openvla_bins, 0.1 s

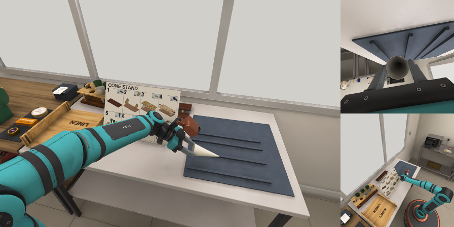R 101 162 806, 80 54 25, 14 -58 80, 55. Camera 700, 1 -79 -61

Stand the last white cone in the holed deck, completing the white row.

121 113 123 118 119 126 118
